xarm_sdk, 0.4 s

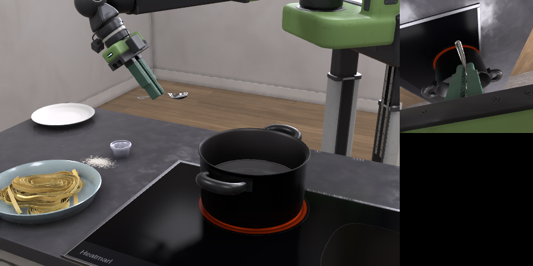R 716 412 220, -49 34 -80, -67 -73 10, 6. Camera 982 1586 624, -28 -88 -39, -95 31 0
arm.set_servo_cartesian([715.6, 411.8, 220.0, 172.7, 36.2, -46.9])
arm.set_gripper_position(44)

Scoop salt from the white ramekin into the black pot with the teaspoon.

arm.set_servo_cartesian([662.3, 505.6, 208.0, 173.2, 31.3, -28.9])
arm.set_gripper_position(0)
